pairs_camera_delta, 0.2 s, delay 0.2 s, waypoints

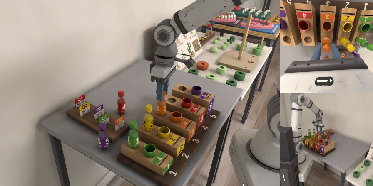R 78 3 875, -2 84 54, -45 48 -75, 36. Base. Camera 1417, 1 -84 -54

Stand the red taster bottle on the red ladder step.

position x=-9 y=-34 z=-15 rotation rx=+0.0 ry=-0.4 rz=-0.5 grip=+6 | base forward=+0 left=+0 turn_left=+0.0
